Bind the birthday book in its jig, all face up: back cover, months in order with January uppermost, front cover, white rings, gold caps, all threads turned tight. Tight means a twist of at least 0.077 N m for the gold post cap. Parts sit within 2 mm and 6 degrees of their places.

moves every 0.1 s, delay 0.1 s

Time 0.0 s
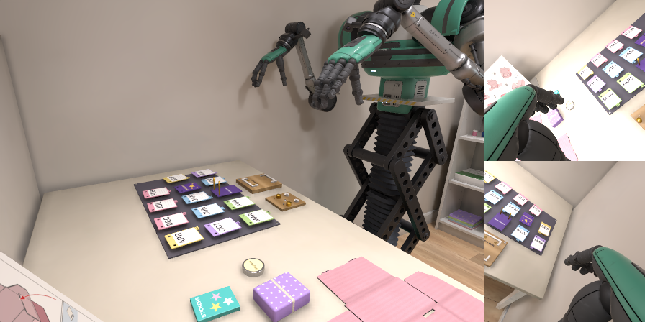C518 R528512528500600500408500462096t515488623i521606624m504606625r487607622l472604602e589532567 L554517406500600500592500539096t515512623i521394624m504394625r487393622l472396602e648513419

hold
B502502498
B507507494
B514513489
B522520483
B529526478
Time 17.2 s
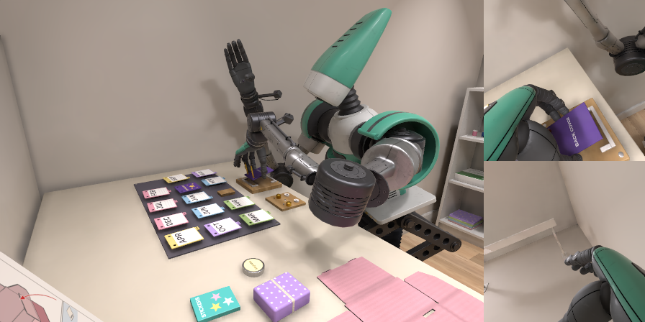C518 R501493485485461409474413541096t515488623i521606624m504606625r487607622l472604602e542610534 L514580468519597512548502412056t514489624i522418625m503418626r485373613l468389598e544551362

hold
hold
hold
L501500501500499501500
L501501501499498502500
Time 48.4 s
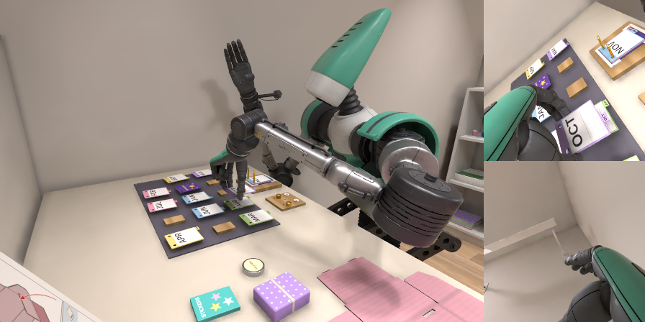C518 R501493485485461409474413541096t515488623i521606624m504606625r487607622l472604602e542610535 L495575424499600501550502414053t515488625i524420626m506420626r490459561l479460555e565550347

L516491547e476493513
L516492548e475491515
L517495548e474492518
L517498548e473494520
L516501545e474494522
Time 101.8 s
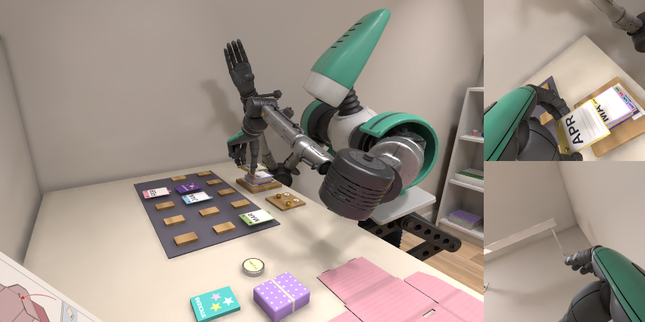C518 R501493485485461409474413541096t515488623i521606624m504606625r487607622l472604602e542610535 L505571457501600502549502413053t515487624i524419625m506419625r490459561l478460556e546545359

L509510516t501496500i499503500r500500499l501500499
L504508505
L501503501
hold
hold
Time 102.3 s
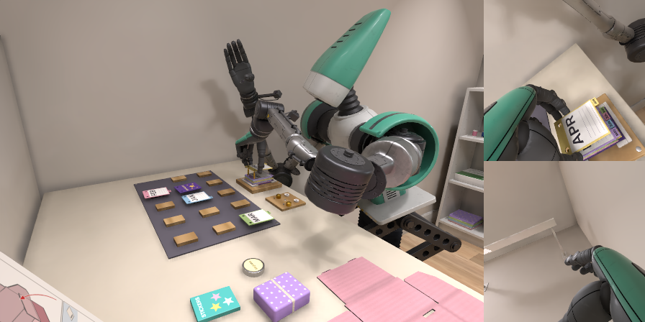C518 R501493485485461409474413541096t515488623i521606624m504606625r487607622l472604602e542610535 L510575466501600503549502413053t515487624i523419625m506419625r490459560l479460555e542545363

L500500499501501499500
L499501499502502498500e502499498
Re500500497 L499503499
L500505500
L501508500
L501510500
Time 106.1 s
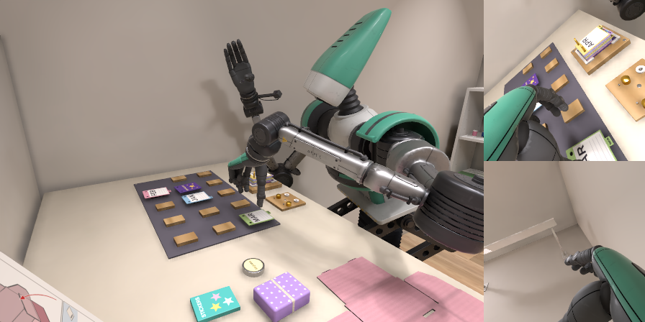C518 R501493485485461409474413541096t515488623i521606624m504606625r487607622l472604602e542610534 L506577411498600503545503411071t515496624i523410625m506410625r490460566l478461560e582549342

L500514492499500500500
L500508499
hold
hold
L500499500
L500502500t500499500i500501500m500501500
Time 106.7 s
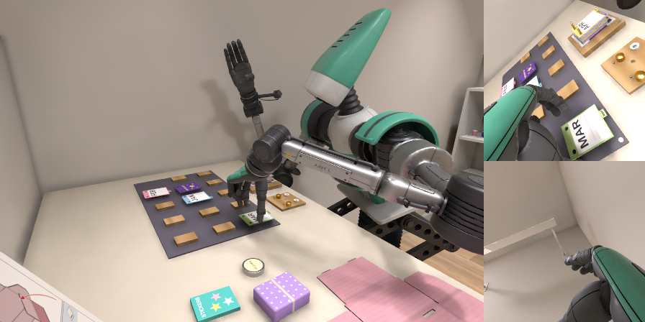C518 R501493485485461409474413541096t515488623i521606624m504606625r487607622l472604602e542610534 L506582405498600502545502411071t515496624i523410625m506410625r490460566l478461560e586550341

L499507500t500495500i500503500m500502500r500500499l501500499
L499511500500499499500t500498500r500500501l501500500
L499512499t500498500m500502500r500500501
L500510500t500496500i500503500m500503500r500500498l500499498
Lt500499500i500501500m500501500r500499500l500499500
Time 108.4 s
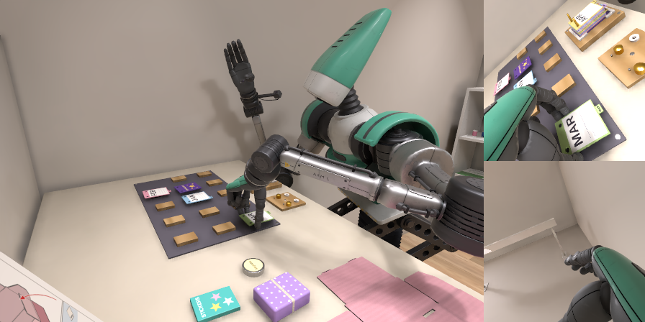C518 R501493485485461409474413541096t515488623i521606624m504606625r487607622l472604602e542610534 L505587405499600502546502411053t515487625i523419625m506419625r490460563l479461557e586551341

L501485500i500503500r500499498
L501488500
hold
hold
hold
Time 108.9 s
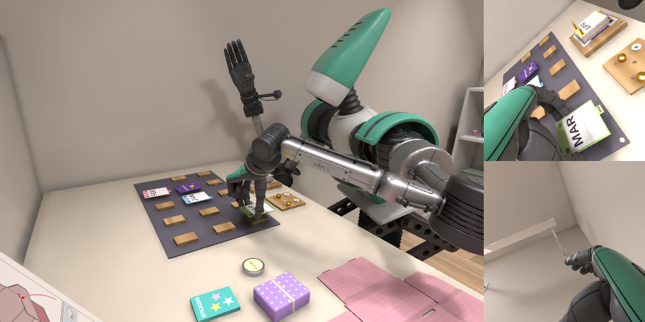C518 R501493485485461409474413541096t515488623i521606624m504606625r487607622l472604602e542610534 L506581405499600502546502411053t515487625i524420625m506419625r490459561l479460555e585550341

hold
L500497508
L501494518
L502491533500499500500e482497503
L504488545
L504486551500499500500
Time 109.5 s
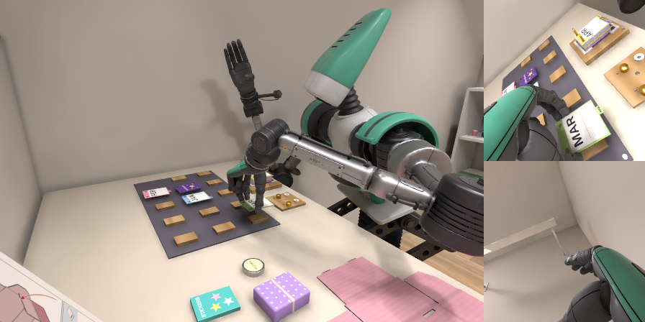C518 R501493485485461409474413541096t515488623i521606624m504606625r487607622l472604602e542610534 L506579412499600502546502411053t515487625i524420625m506419625r490459561l479460555e581550342

L504485553501499500500
L504485553501499500500
L505487553501499500500e460492519
L504491554e460490522
L504495554501499500500
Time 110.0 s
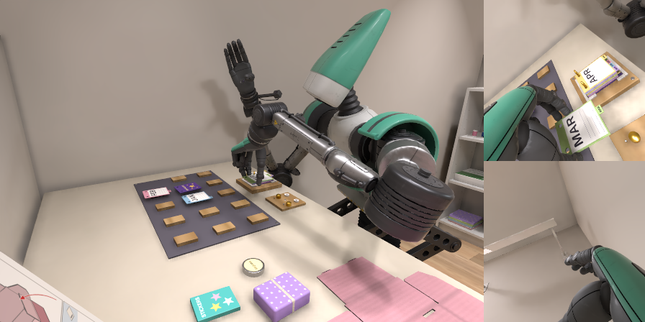C518 R501493485485461409474413541096t515488623i521606624m504606625r487607622l472604602e542610535 L508572439500600502548502412053t515487625i524420625m506419625r490459561l479460555e562548349

L504499553
L504502548
L503507534
L502510518
L501508506
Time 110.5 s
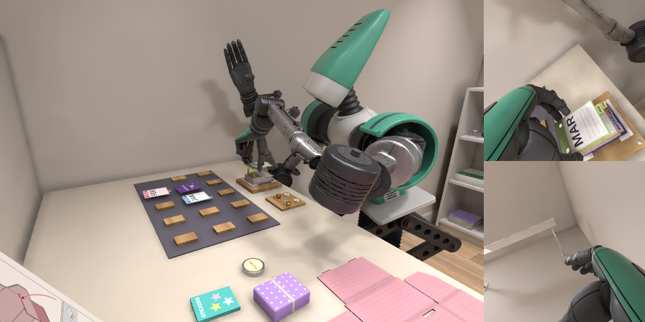C518 R501493485485461409474413541096t515488623i521606624m504606625r487607622l472604602e542610535 L509572464500600502548502413053t515487625i524420625m506419625r490459561l479460555e543545363

Lt501495500
hold
hold
L500500499500500501500
L500501499
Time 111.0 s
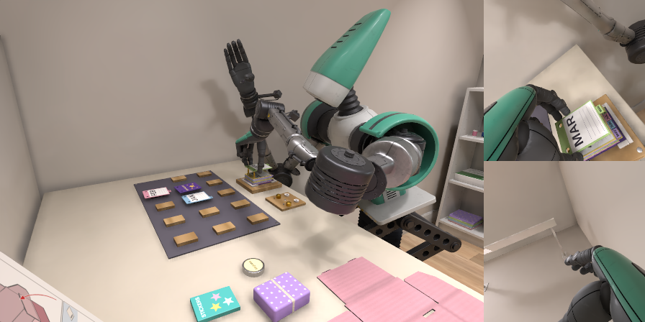C518 R501493485485461409474413541096t515488623i521606624m504606625r487607622l472604602e542610535 L510574466500600503549503413053t516487625i524419625m506419625r490459561l479460555e542546363

L500505499500499501500
L500510500
L501512500
L500512500e501503500
L500507500e501499499
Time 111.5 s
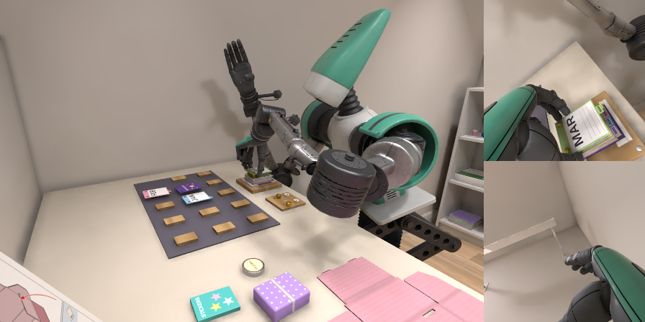C518 R501493485485461409474413541096t515488623i521606624m504606625r487607622l472604602e542610535 L510578466498600503549503413053t516487625i524419625m506419625r490459561l479460555e543547363

hold
hold
hold
L501500500t500497500i500502500
Lt500499500i500501500m500501500
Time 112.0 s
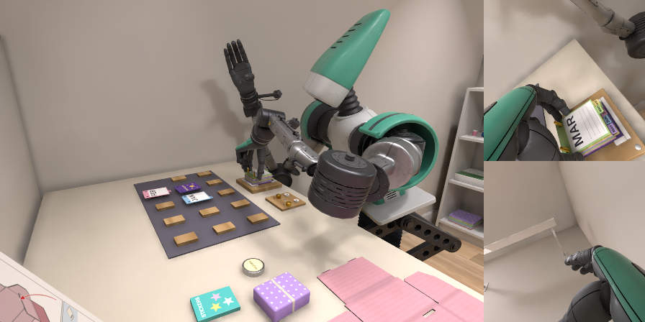C518 R501493485485461409474413541096t515488623i521606624m504606625r487607622l472604602e541610535 L509580466498600503549503413053t516487625i524419625m506419625r490459561l479460555e543547362

Lt500501500i500499500m500499500
Lt500501500m500498500
Lt500502500i500498500m500498500
Lt500503500i500497500m500497500
Lt500506500i500494500m500494500r500500501l500500501
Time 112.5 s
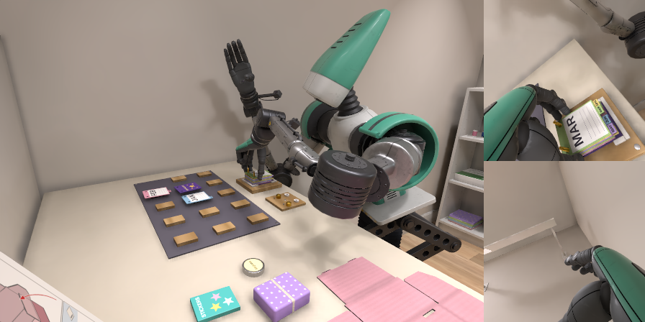C518 R501493485485461409474413541096t515488623i521606624m504606625r487607622l472604602e541610535 L510580466498600503549503413056t515489625i524418626m506417625r490459561l479460555e543547362

Lt500506500i500493500m500493500r500500502l500500502
Lr500501503
Lm500498500r500501503l500500502
L500498500r500500502
L500492500r500500502l500500501
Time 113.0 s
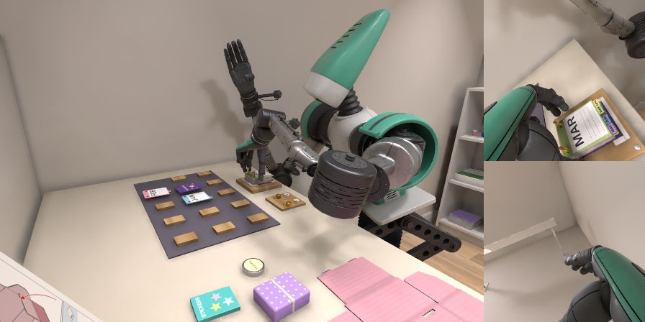C518 R501493485485461409474413541096t515488623i521606624m504606625r487607622l472604602e541610535 L510580466498600503549503413070t515496625i524410626m507410625r490460564l478460557e543547362

L499484500
L492479498l501501501
L482479495499501500500
L469488491499501501500
L458498488499501501500
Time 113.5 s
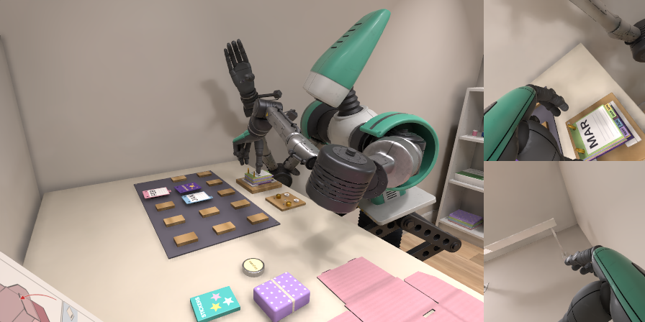C518 R501493485485461409474413541096t515488623i521606624m504606625r487607622l472604602e541610535 L506572465498600503549503413071t515496625i524410626m507410625r490460566l479461559e542545363

L451503486e494504507
L449503486499501501500e492502509
L449503485499501502500e491502511
L449504486499501502500e489504514
L448503485500501502500e488503517
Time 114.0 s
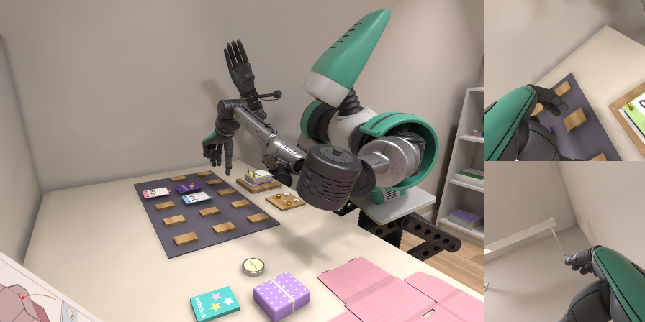C518 R501493485485461409474413541096t515488623i521606624m504606625r487607622l472604602e542610535 L482573458498600501547502412071t515496625i524410626m507410625r490460566l479461559e538546368

L449504486500501502500e487502519
L449503485499501502500
L448503485499501502500
L448502486499500503500
L449503486499500503500
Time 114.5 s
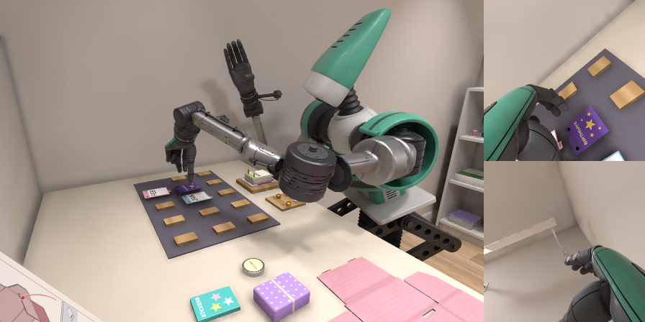C518 R501493485485461409474413541096t515488623i521606624m504606625r487607622l472604602e542610535 L455575450496600500545502411071t515496625i524410626m507410625r490460566l479461559e531547379

L456503488
L463505490499501502500
L470507492
L481511495
L491513498
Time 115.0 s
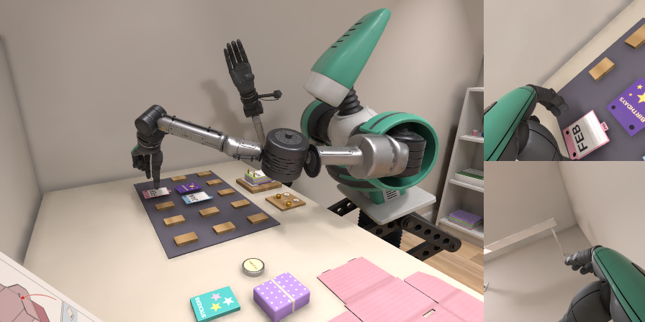C518 R501493485485461409474413541096t515488623i521606624m504606625r487607622l472604602e542610535 L433578444494600500544502410071t515496625i524410626m507410625r490460566l479461559e524544401

L497509499
hold
hold
L500505501499500502500t500501500m500501500
L501511501498500503500t500497500i500504500m500504500
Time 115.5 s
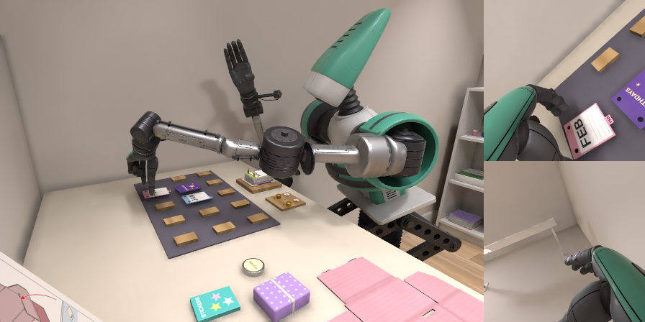C518 R501493485485461409474413541096t515488623i521606624m504606625r487607622l472604602e542610535 L431582443493600499544502410071t515496625i524410626m507410625r490460566l479461559e523545405

L501514500498500503500
L501512500
L501508501t499500500
Lt500498500i500502500m500503500r500500498l500500499
L500499500t500502500i500499500m500501500r499500500l500500501
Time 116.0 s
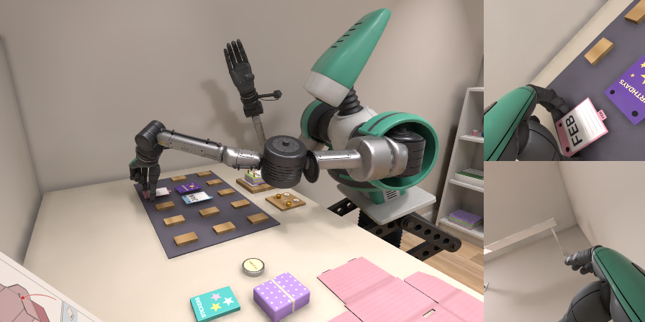C518 R501493485485461409474413541096t515488623i521606624m504606625r487607622l472604602e542610535 L431588443490599497544501410065t515493625i524414626m506414625r490460566l479461559e524549400

Lt500497500i500502500m500502500r500500499l500500499
Lt500499500i500502500m500503500r500500501l500500501
Lt500497500i500504500m500505500
Lt500497500i500505500
hold
Lt500497500
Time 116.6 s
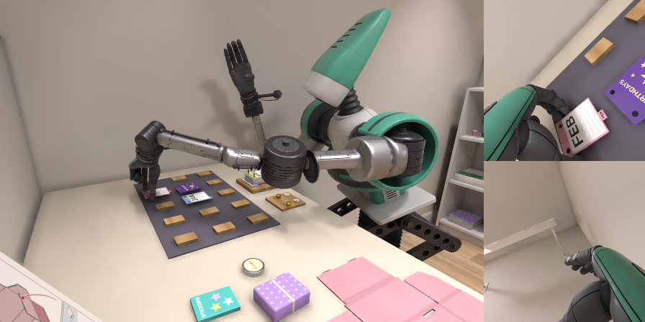C518 R501493485485461409474413541096t515488623i521606624m504606625r487607622l472604602e542610535 L431588443490599497544502410057t515491625i524419626m506420625r490460566l479461560e524549400

Lt500497500
Lt500498500i500502500m500502500l500500499
Li500503500r500500498l500500498
L500499500t500497499m500503499r500500497l501500497
L500494500t500496499r500500497
L500488500i500503500r500500497l500499498
L501485500t500495500m500502500r500499498
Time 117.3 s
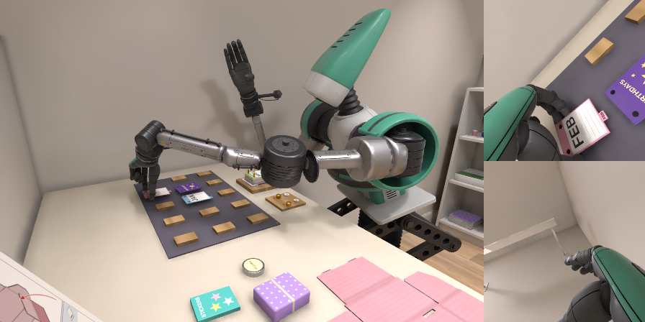C518 R501493485485461409474413541096t515488623i521606624m504606625r487607622l472604602e542610535 L431587443490599497544502410053t515490624i524421626m506422625r490460563l479461557e524549400

L501486500l500499499
L501491500
hold
L500499500
hold
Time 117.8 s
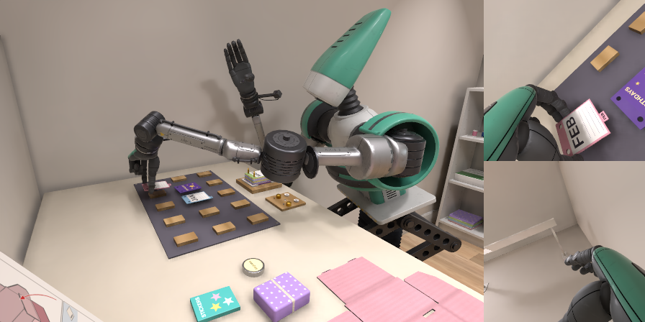C518 R501493485485461409474413541096t515488623i521606624m504606625r487607622l472604602e542610535 L431582443490599497544502410053t515489624i524421626m506421625r490459561l479460555e524546401

hold
L508498502e503499485
L517496505
L531494508
L543493512501499499500
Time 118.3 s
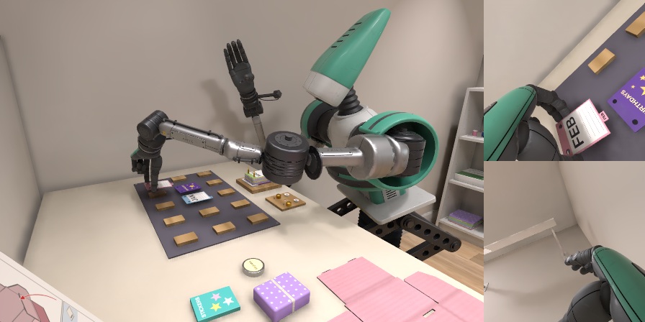C518 R501493485485461409474413541096t515488623i521606624m504606625r487607622l472604602e542610535 L434581444489599496544502410053t515489624i524421626m506421625r490459561l479460555e525546396

L549491514e517501458
L551490515e517498465
L552490515501500499500e516497470
L552490515501499498500e515497475
L551490515501499498500e513496480
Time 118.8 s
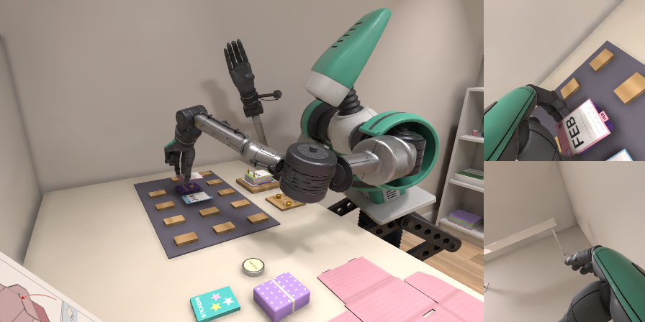C518 R501493485485461409474413541096t515488623i521606624m504606625r487607622l472604602e542610535 L458576451489599498545503411053t515489624i524421626m506421625r490459561l479460555e533547376

L551489515e512494483
L552490515501500499500t502495500i499503499r500499499e511494486
L551491515501499498500e510494488
L551493515e509494490
L551497515e507495492
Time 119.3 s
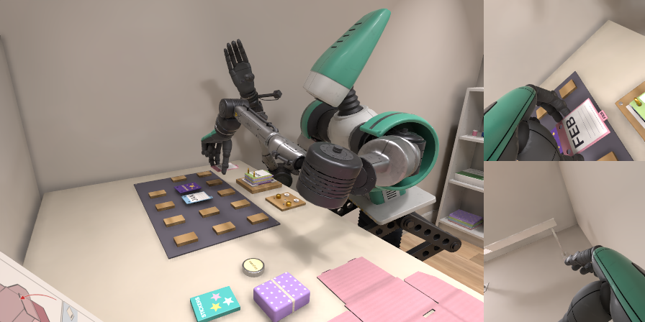C518 R501493485485461409475413541096t515488623i521606624m504606625r487607622l472604602e542610535 L485571459491600499546503411053t516490624i523422625m506422625r490459561l479460555e540544367

L549500515t499496500e505495495
L544502513
L531506509
L517511505
L506509502
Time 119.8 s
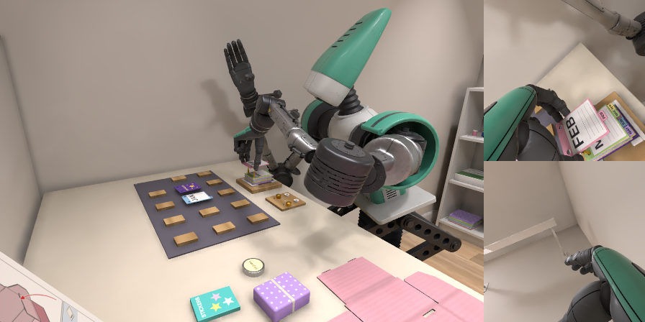C518 R501493485485461409474413541096t515488623i521606624m504606625r487607622l472604602e542610535 L508572466491600499547503412053t515490624i523422625m506422625r490458561l479460555e542542364

hold
hold
hold
L501500500499501502500
L501501500498501504500
L501505500
